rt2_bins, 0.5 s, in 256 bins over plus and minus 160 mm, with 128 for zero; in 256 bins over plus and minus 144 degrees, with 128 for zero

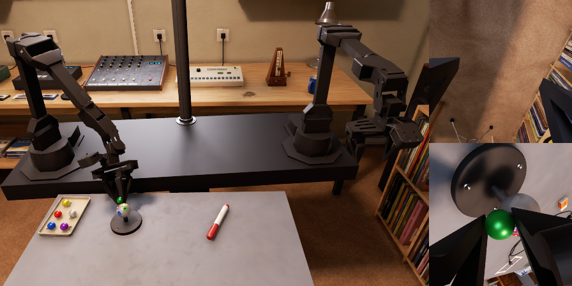R 308 -194 64, 67 15 -73, 27 86 43, 21. L 396 473 233, 1 6 -100, 0 100 6, 66. Camera 977 30 682, -84 7 -54, 8 100 -1

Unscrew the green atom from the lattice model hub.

0 128 130 129 93 133 167 191 128 128 128 128 128 128 0
